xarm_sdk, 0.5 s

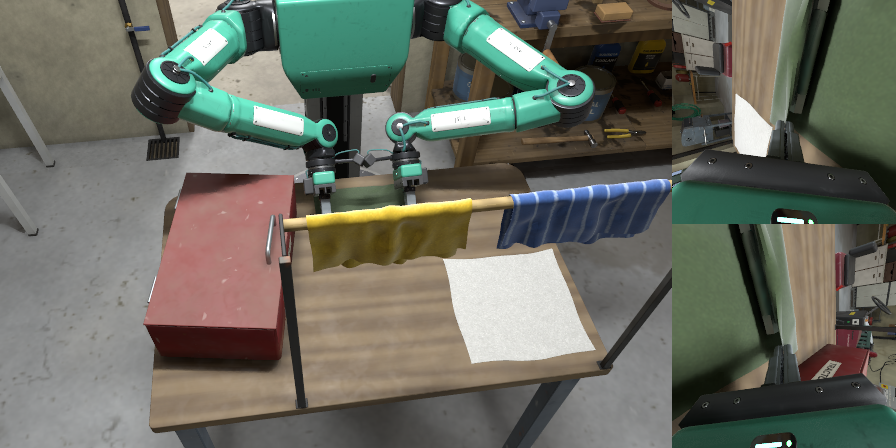R 526 -97 53, 77 0 -64, 64 0 77, 2. L 528 101 52, 77 1 -64, -64 1 -77, 2. Base. Camera 1380 -193 1091, -63 9 -77, 14 99 0
right.set_servo_cartesian([525.6, -96.9, 52.8, 129.5, -0.1, 90.1])
right.set_gripper_position(14)
left.set_servo_cartesian([528.5, 100.5, 51.8, -129.6, 0.7, -89.8])
left.set_gripper_position(14)
base.move(0.0, 0.0, 0.0)

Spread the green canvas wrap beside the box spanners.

right.set_servo_cartesian([525.6, -96.8, 52.0, 129.5, -0.1, 90.1])
right.set_gripper_position(130)
left.set_servo_cartesian([528.5, 100.9, 52.1, -129.4, 0.6, -89.8])
left.set_gripper_position(130)
base.move(0.2, 0.0, 0.0)
